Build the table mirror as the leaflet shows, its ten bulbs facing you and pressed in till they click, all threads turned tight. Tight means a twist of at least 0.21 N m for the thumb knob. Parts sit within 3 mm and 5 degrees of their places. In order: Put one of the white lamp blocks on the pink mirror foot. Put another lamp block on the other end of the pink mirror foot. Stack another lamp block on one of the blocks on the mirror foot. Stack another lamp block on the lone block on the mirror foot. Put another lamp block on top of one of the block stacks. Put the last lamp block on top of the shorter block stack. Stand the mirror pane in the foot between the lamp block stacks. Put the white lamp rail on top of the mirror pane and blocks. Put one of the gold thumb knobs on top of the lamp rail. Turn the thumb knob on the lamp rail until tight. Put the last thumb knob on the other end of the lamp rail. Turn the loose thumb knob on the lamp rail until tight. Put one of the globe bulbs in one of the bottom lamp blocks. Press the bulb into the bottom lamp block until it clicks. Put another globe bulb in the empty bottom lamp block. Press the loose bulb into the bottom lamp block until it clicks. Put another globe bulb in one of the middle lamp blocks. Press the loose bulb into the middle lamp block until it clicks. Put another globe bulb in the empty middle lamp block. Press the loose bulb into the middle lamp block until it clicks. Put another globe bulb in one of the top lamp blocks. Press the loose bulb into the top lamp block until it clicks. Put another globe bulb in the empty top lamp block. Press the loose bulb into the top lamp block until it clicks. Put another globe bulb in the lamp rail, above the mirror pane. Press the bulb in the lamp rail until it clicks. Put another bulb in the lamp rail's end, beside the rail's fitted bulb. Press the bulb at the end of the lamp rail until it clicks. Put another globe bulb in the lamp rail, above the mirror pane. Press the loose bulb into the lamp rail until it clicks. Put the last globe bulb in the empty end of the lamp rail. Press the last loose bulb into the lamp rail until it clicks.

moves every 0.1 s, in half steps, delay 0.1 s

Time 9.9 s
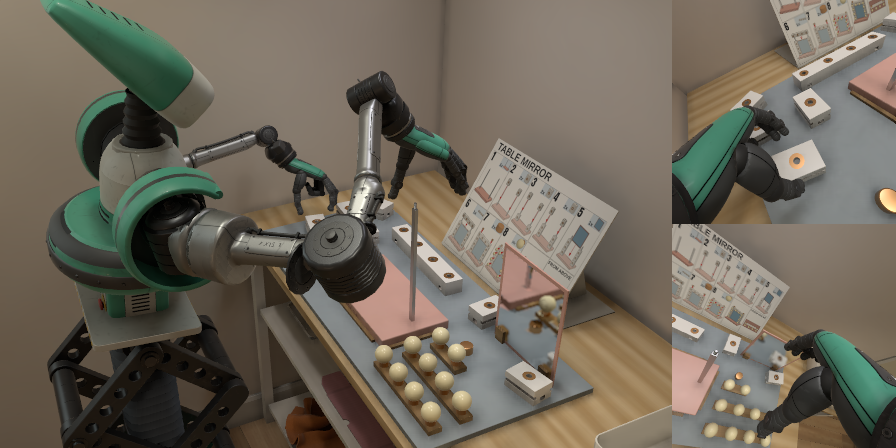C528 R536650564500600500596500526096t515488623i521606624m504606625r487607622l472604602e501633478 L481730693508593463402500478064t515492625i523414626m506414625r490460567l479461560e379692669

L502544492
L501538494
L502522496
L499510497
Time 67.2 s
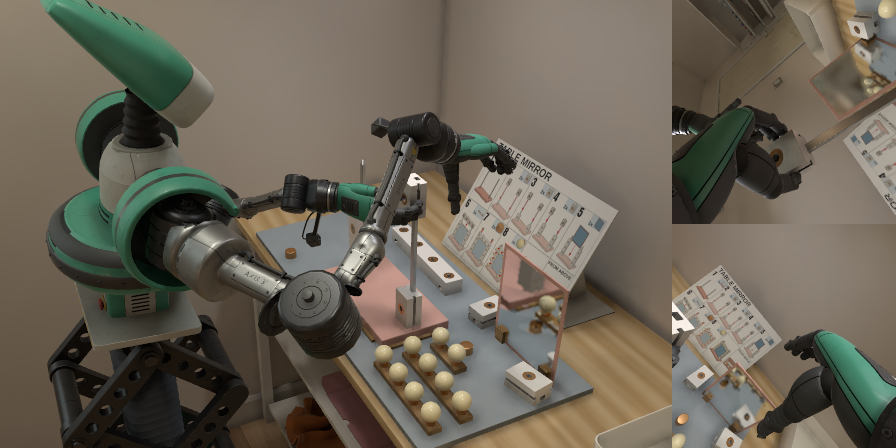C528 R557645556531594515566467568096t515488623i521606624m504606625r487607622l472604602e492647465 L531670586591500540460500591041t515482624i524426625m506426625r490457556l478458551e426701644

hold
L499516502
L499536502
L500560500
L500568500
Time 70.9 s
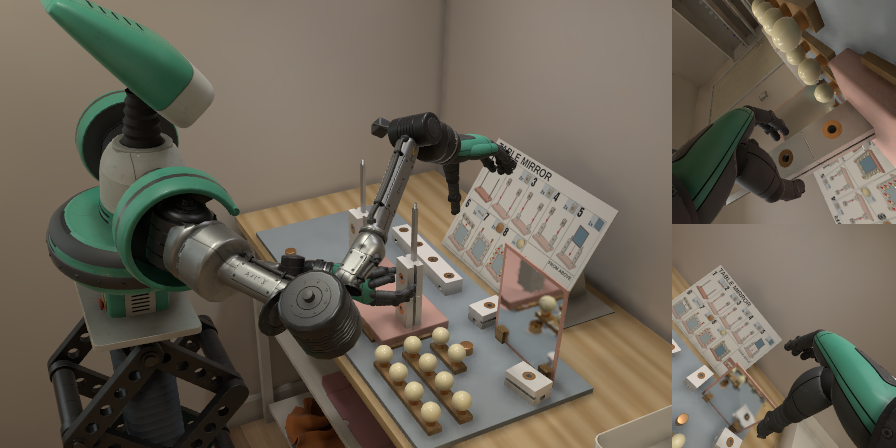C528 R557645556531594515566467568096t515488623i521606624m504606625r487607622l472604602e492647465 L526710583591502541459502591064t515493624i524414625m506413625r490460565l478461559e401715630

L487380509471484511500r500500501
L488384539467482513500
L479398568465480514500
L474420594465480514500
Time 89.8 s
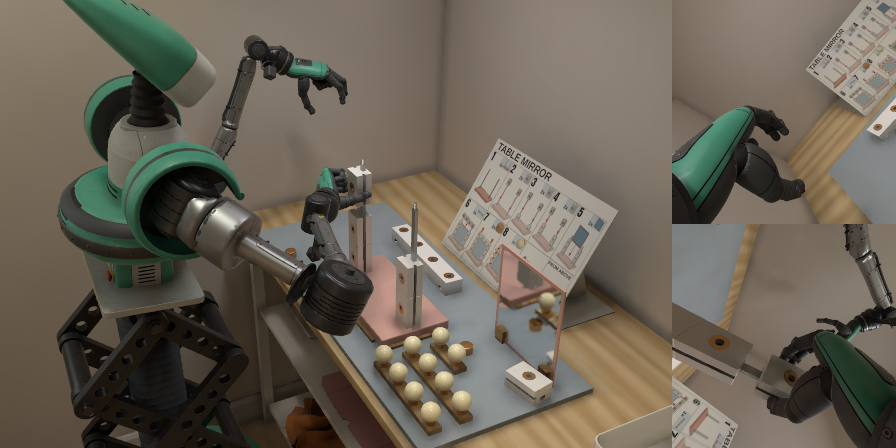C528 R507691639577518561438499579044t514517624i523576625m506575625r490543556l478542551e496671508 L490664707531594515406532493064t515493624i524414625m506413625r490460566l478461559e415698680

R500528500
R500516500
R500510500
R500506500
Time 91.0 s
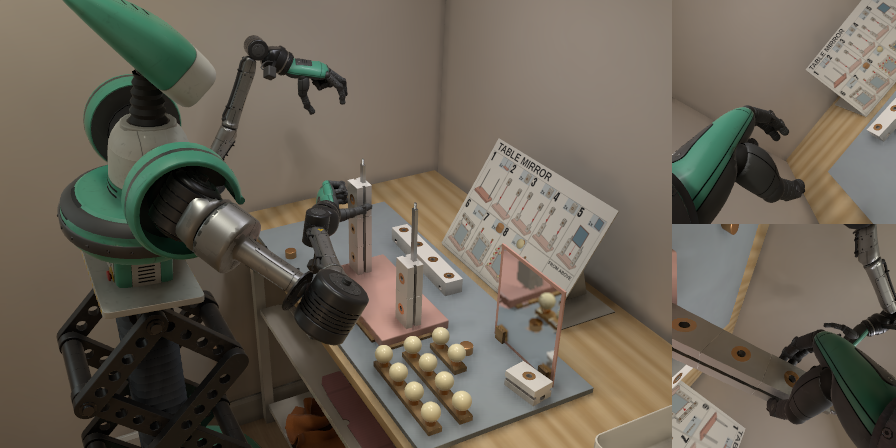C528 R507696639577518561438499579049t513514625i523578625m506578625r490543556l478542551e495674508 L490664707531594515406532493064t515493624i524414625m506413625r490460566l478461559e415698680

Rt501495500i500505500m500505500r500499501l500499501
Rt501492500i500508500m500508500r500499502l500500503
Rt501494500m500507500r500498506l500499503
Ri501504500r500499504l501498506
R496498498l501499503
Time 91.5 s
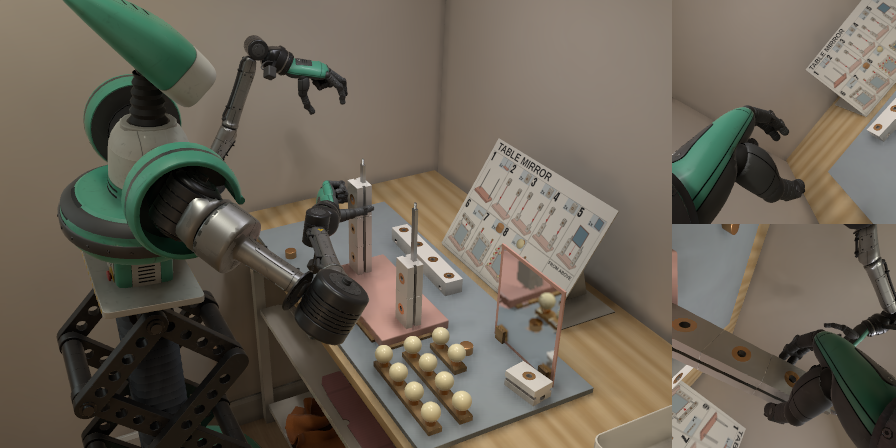C528 R507696639577518561438499578063t515507625i523586625m506585625r490541560l478541554e495674508 L490664707531594515406532493064t515493624i524414625m506413625r490460566l478461559e415698680

R484494492r500498503l500500503
R471490486r500498503l500500502
R461486484r500499503
R463488485
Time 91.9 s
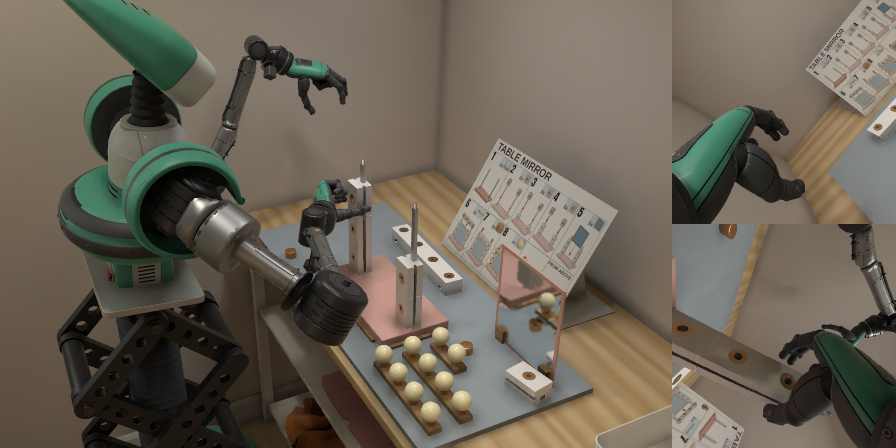C528 R503695637577518561438499579065t515507625i524586625m506586625r490539563l478540558e494674506 L490664707531594515406532493064t515493624i524414625m506413625r490460566l478461559e415698680

R477492489r500501501l501500501
Rr500501501
Rr500501501l501499501
Rr500500501
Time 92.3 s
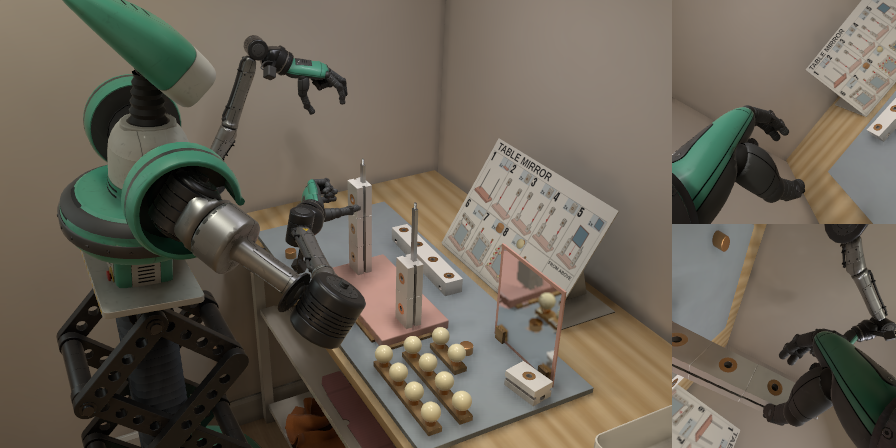C528 R499693636577518561438499578065t515507625i524586625m506586625r490540565l479539560e493674505 L490664707531594515406532493064t515493624i524414625m506413625r490460566l478461559e415698680

Rr500500501
B499498500
B498490500
B495479500
B493468499
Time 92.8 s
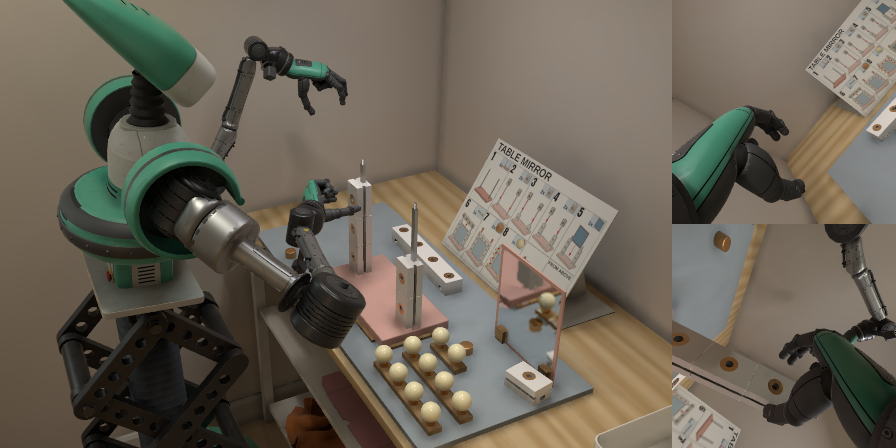C528 R500693633577518561438499579065t515507625i524586625m506586625r490540566l479539560e494674501 L491665705531594514406532493064t515493624i524414625m506413625r490460566l478461559e416698677

B491459499
R500498491 B489452499
B488448499
B488447499
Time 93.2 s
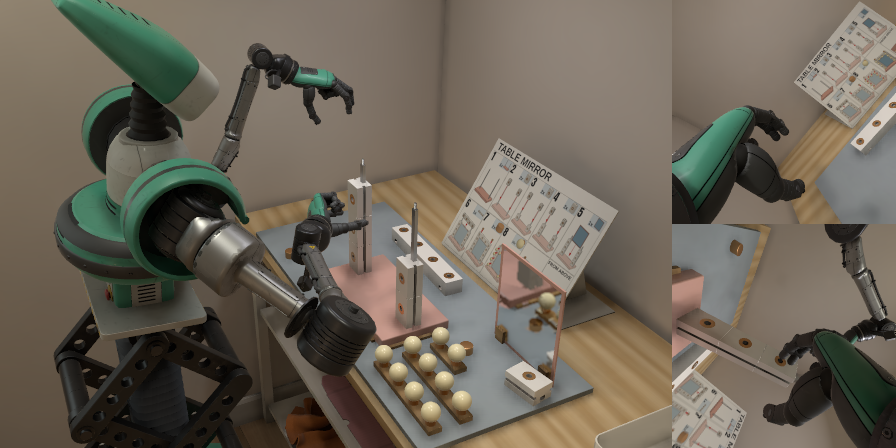C528 R504693613577518561438499579065t515507625i524586625m506586625r490540566l479539560e498674483 L495664685531594515406532494064t515493624i524414625m506413625r490460566l478461559e420698659

B489449499
B489454499
B491461499
B493470499
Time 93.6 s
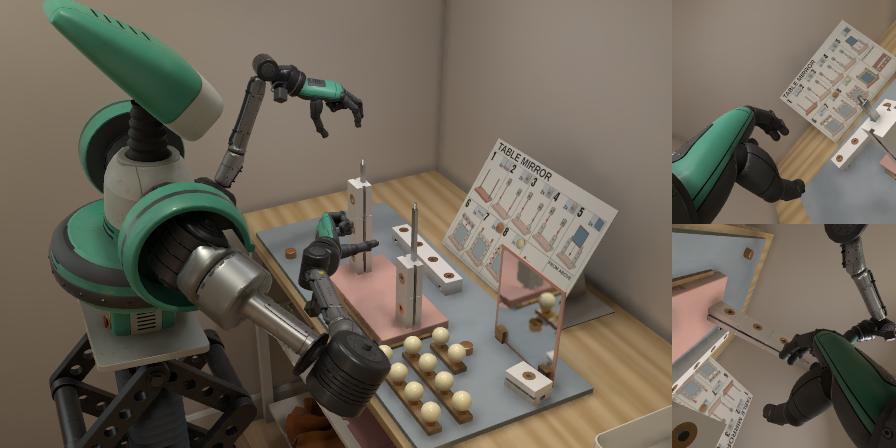C528 R508693594577518561438499579065t515507625i524586625m506586625r490540566l479539560e501674464 L500664665531594515406532494064t515493624i524414625m506413625r490460566l478461559e424698640

B496481500
hold
hold
hold
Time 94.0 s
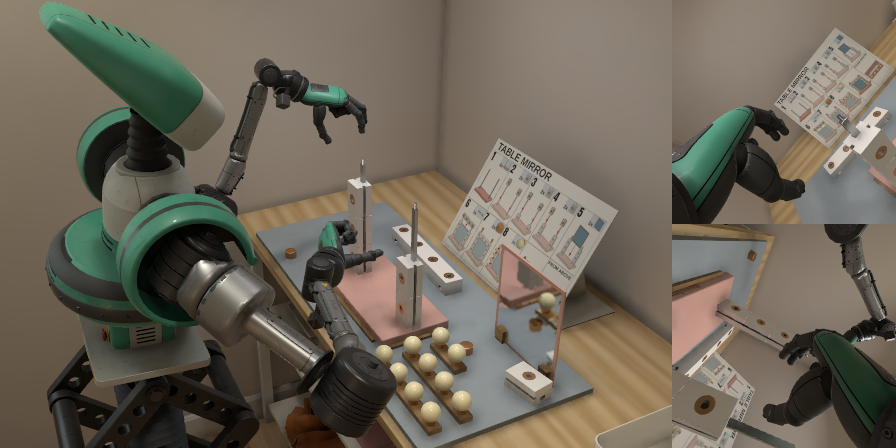C528 R509693589577518561438499579065t515507625i524586625m506586625r490540566l479539560e502674459 L501664661531594515406532494064t515493624i524414625m506413625r490460566l478461559e425698635

hold
hold
hold
Re490514498
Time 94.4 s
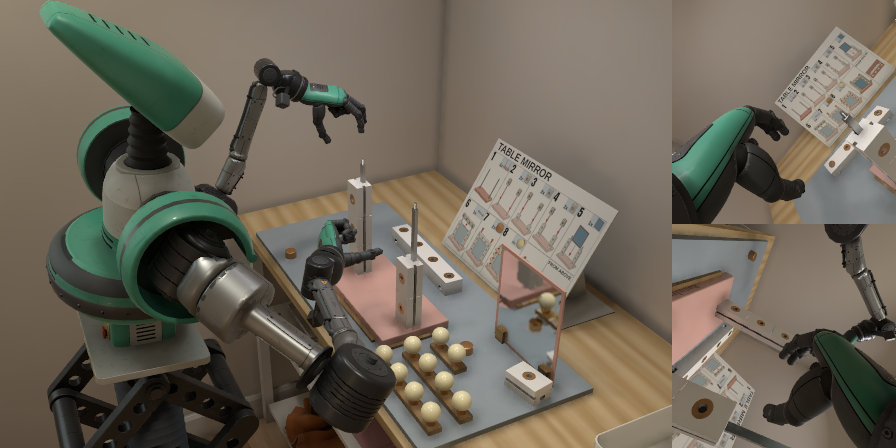C528 R509693589577518561439499579065t515507625i524586625m506586625r490540566l479539560e503674459 L501664661531594515406532494064t515493624i524414625m506413625r490460566l478461559e425698635

Re477534493
Re466550493
Re461556495
R498500499e457556497
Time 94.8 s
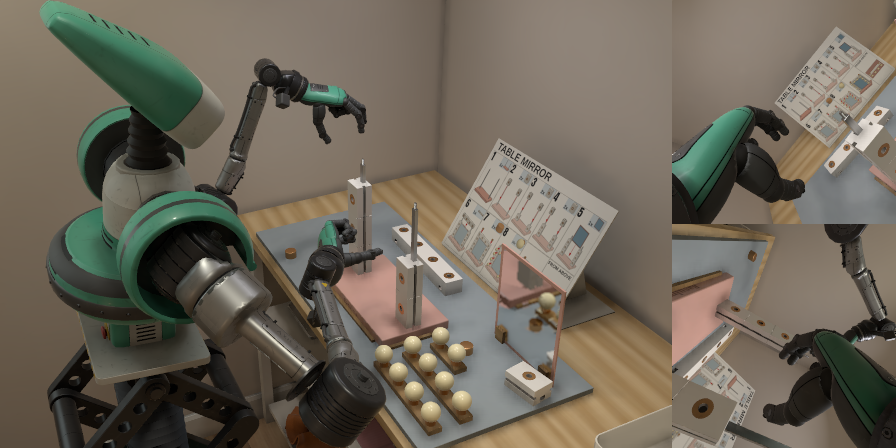C528 R509693590577518561439499579065t515507625i524586625m506586625r490540566l479539560e497682458 L501664661531594515406532494064t515493624i524414625m506413625r490460566l478461559e425698635

Re453554500
Re453552502
Re449552505
Re447552508
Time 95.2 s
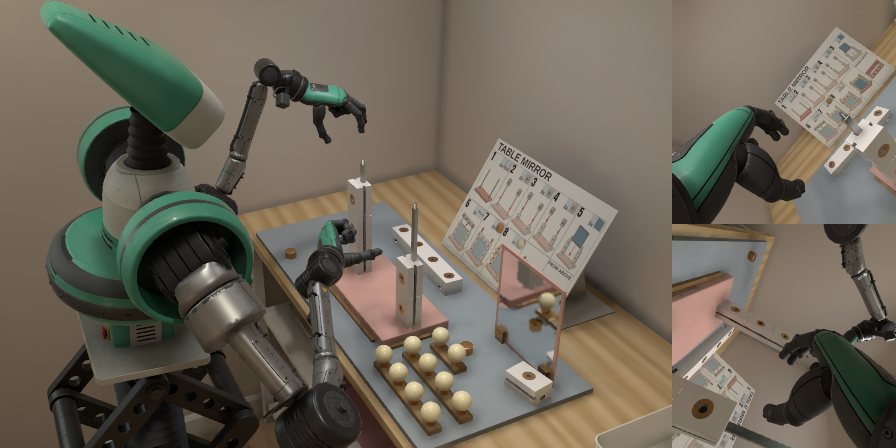C528 R509693590577518561438499579065t515507625i524586625m506586625r490540566l479539560e488692458 L501664661531594515406532494064t515493624i524414625m506413625r490460566l478461559e425698635

Re444550511
Re442550515
Re438548519
Re439544522
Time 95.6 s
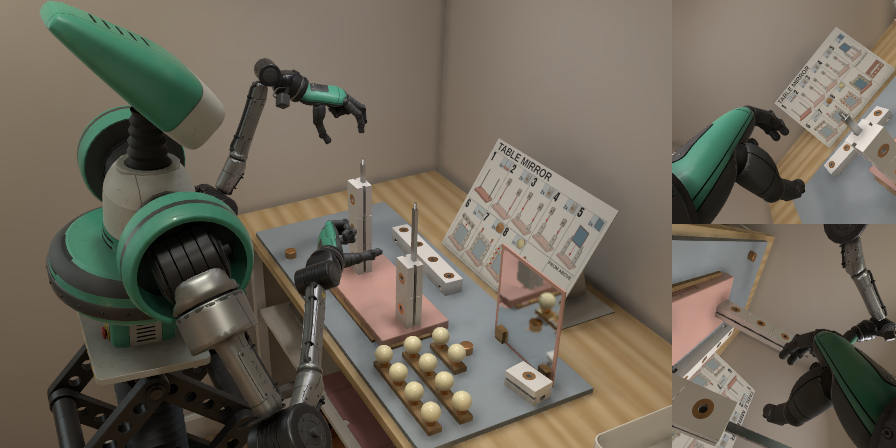C528 R509693590577518561439499579065t515507625i524586625m506586625r490540566l479539560e476702461 L501664661531594515406532494064t515493624i524414625m506413625r490460566l478461559e425698635

Re457528515
hold
R500500500
hold
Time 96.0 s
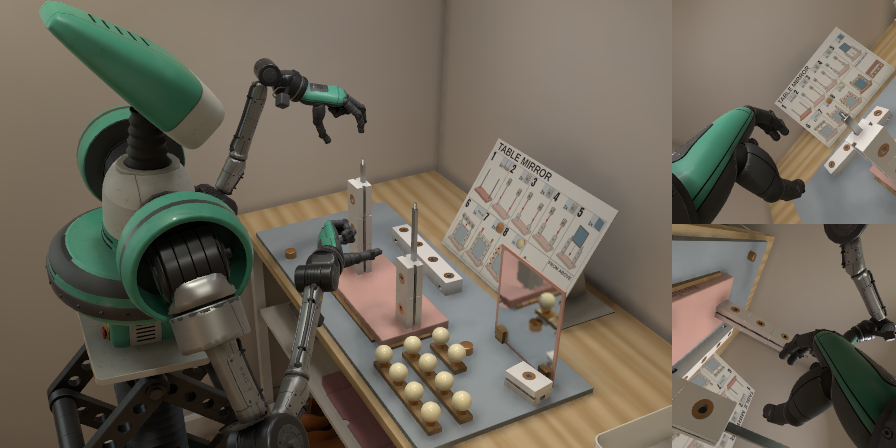C528 R509693590578518560439499579065t515507625i524586625m506586625r490540566l479539560e471706463 L501664661531594515406532494064t515493624i524414625m506413625r490460566l478461559e425698635

hold
R518504480503504517500t500502500i500498500m500498500
R543510456508510535500t500504500
R569514433513518552500t501511499i499494500m500494499r500501498l500500498
R584518420514522564500t500502500i500498500m500499500r499500500l500500499e499466446
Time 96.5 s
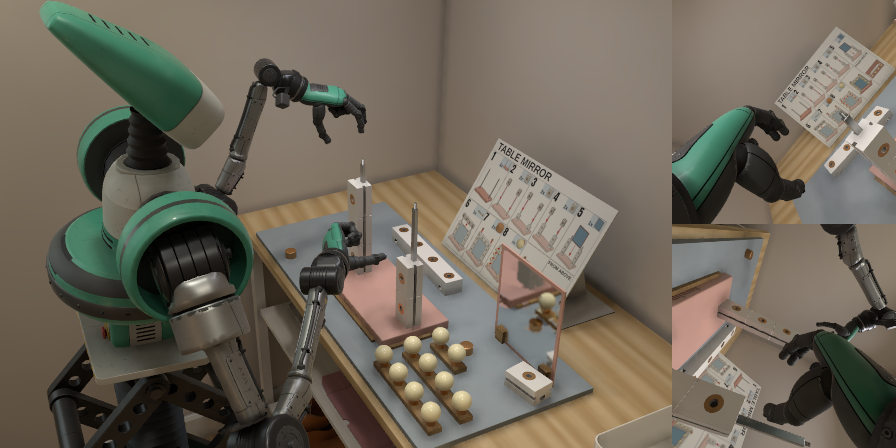C528 R514695584577528558443487581060t515509625i524585625m506584625r490540566l479539560e471702457 L501664661531594515406532494064t515493624i524414625m506413625r490460566l478461559e425698635

R590518412516524569500t500498500i500501500m500501500r500500501l500500501e504458444
R593520411516524569500r500500501l500500501e511450443
R593520411516524569500i500501500e518442447
R595520412515524571500e521440455
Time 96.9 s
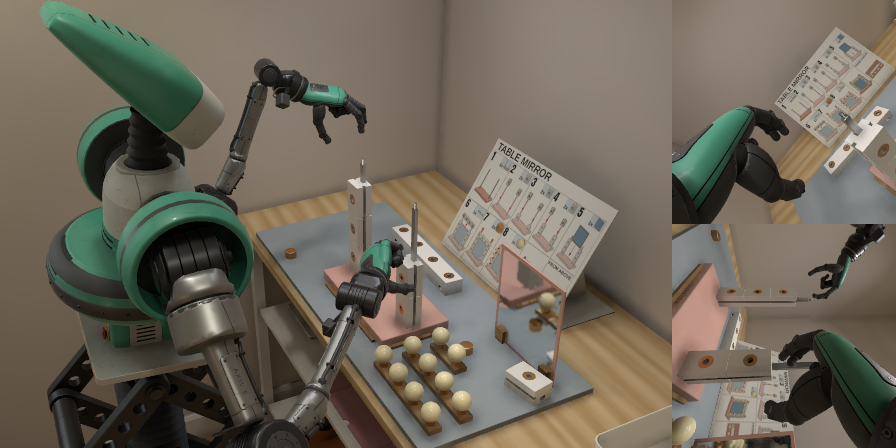C528 R532700567565556551470457585059t515510624i524584625m506584625r490540566l479539560e474692445 L501664661531594515406532494064t515493624i524414625m506413625r490460566l478461559e425698635

R595522410515524571500e519448465
R595522410515524571500e513468482
R596524413518524570500e512490499
R597526420518524570500e520502514
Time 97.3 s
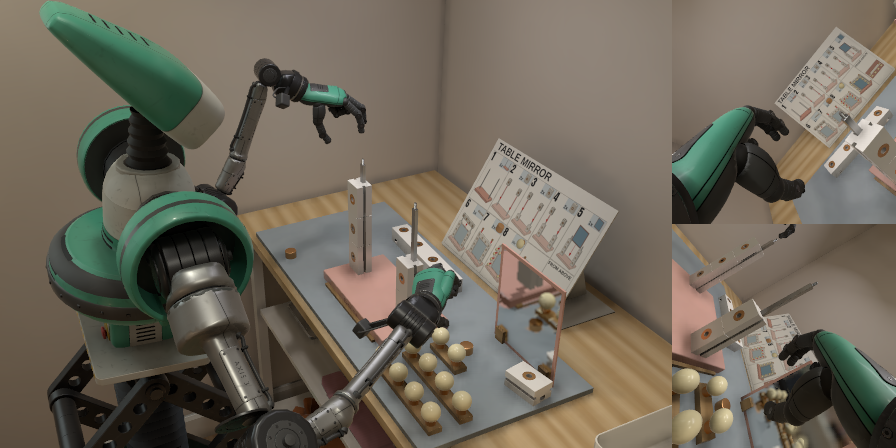C528 R548705551543575550504443582059t515510624i524584625m506584625r490540566l479539560e476685441 L501664661531594515406532494064t515493624i524414625m506413625r490460566l478461559e425698635

R599532425515524571500e532508526
R602534433515524571500e546506539
R605542446515524571500
R606546459514524569500
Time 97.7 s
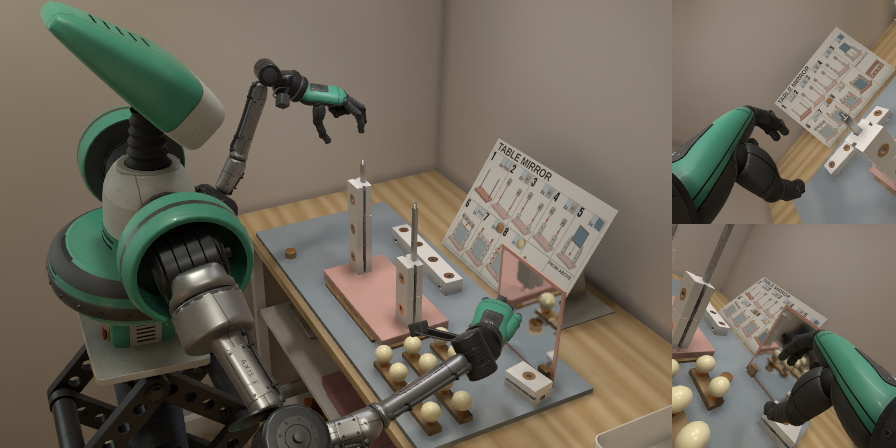C528 R569712535507582556549448570059t515510624i524584625m506584625r490540566l479539560e485687449 L501664661531594515406532494064t515493624i524414625m506413625r490460566l478461559e425698635

R597550473511522561500
R588552482510520553500
R568554488506516543500
R541554493503510526500
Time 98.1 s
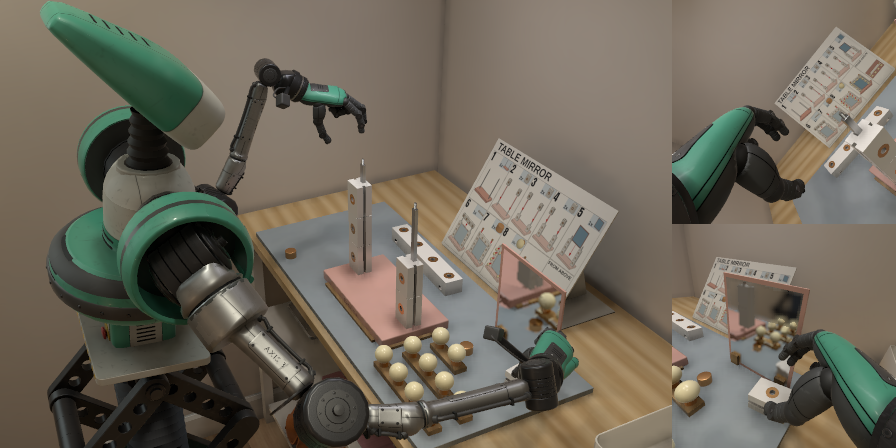C528 R587721530482574565576468557059t515510624i524584625m506584625r490540566l479539560e500685467 L501664661531594515406532494064t515493624i524414625m506413625r490460566l478461559e425698635

R517546497499506511500
hold
R501508498
hold
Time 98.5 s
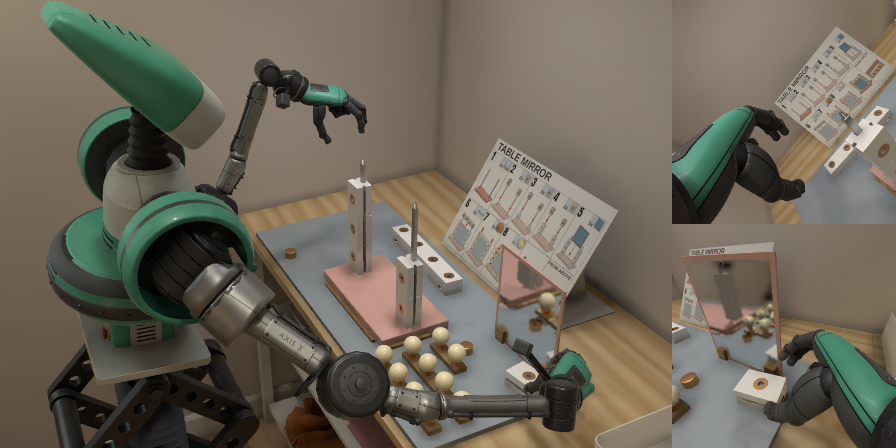C528 R591728529478572566580474554059t515510624i524584625m506584625r490540566l479539560e502684472 L501664661531594515406532494064t515493624i524414625m506413625r490460566l478461559e425698635

R500502500500500500500
hold
R500498500
hold
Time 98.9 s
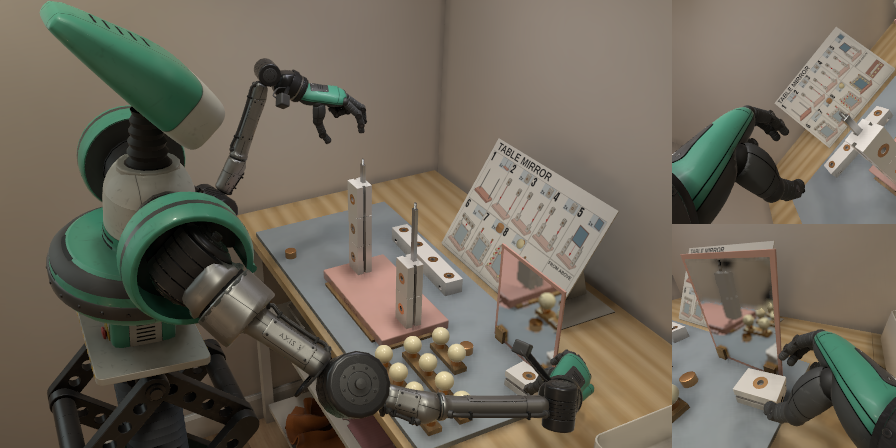C528 R591728529478572566580474554059t515510624i524584625m506584625r490540566l479539560e502684473 L501664661531594515406532494064t515493624i524414625m506413625r490460566l478461559e425698635

hold
R500510504
R498522510
R496536518501500498500
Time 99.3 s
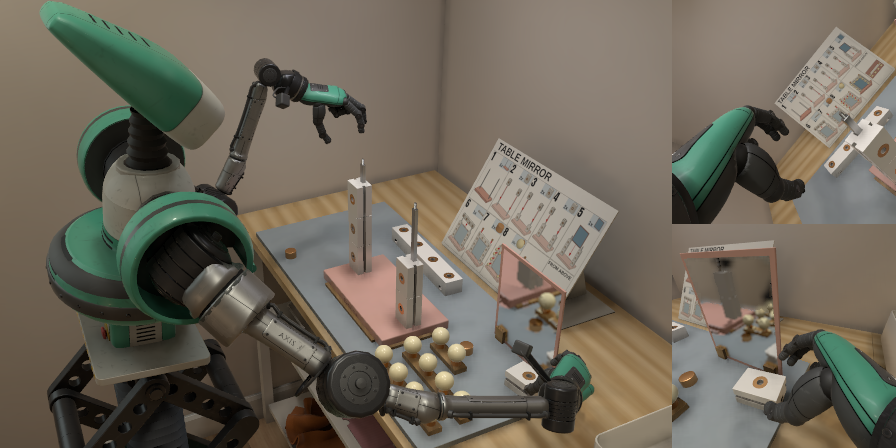C528 R590730530478572566580474554059t515510624i524584625m506584625r490540566l479539560e503685474 L501664661531594515406532494064t515493624i524414625m506413625r490460566l478461559e425698635

R498540519
R498538519
R498530514501500498500
R498518508
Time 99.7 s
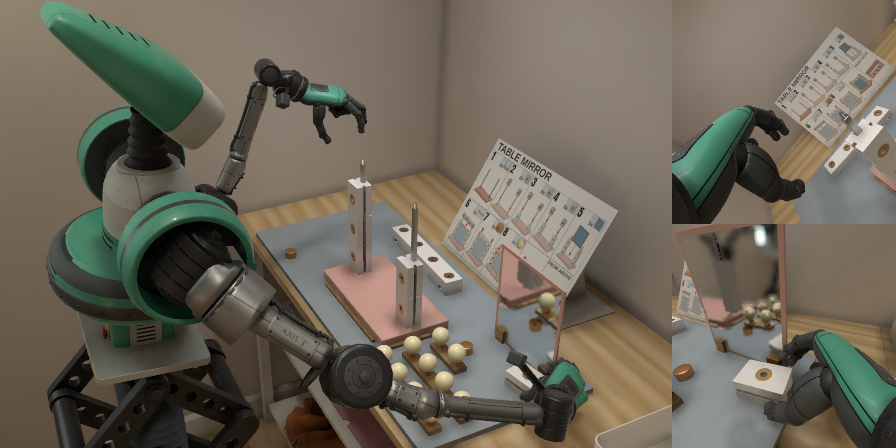C528 R590738534479572566580473554059t515510624i524584625m506584625r490540566l479539560e504685480 L501664661531594515406532494064t515493624i524414625m506413625r490460566l478461559e425698635

hold
R500498500500500500500
hold
Ri500501500
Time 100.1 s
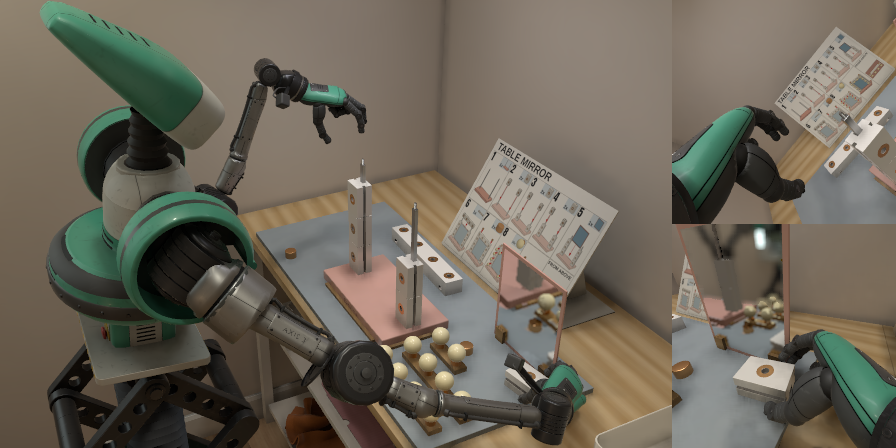C528 R590739534479572567580473554059t515510624i524584625m506584625r490540566l479539560e504685481 L501664661531594515406532494064t515493624i524414625m506413625r490460566l478461559e425698635

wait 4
Rt500505500i500495500m500495500
hold
R499498502t500505500i500495500m500495500
Rt500504500i500495500m500495500
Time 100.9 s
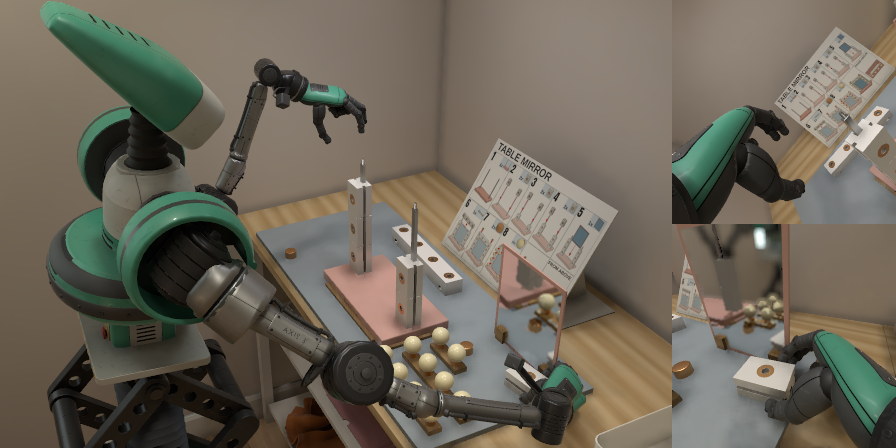C528 R590739534479572567580473554051t515514624i524579625m506579625r490540566l479539560e504685481 L501664661531594515406532494064t515493624i524414625m506413625r490460566l478461559e425698635

R500500500t500504500i500495500m500495500
Rt500499500i500501500m500495500
Ri500501500m500495500
Rt500507499i500496499m500498499
